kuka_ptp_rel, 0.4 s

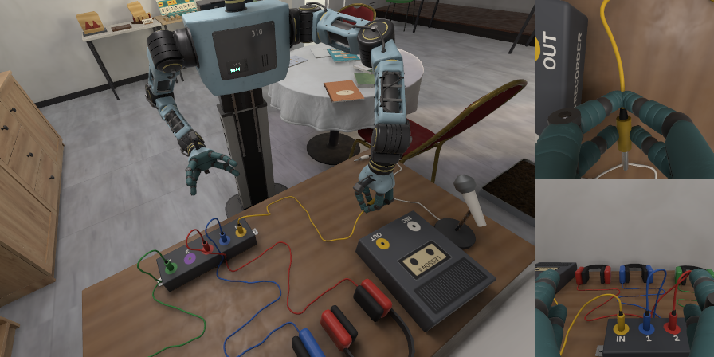R joints -50 18 -2 134 36 10 65, 397 -219 191, 99 16 3, 16 -99 0, 112, tips 19 -66 131, 19 66 131, -19 66 131, -19 -66 131. L joints 90 21 -119 57 108 -64 48, 592 173 90, 2 -4 -100, -96 -27 -1, 0, tips 19 2 131, 19 -7 132, -19 -12 131, -19 12 130. Torso joints 732. Base. Camera 943 -217 661, -70 20 -69, 35 93 -9

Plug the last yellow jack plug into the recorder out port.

R: PTP_REL {A1 -0.05, A2 0.01, A3 -0.01, A4 0.02, A5 -0.01, A6 0.05, A7 0.00}
L: PTP_REL {A1 -0.19, A2 0.75, A3 0.81, A4 0.24, A5 0.44, A6 1.33, A7 0.24}
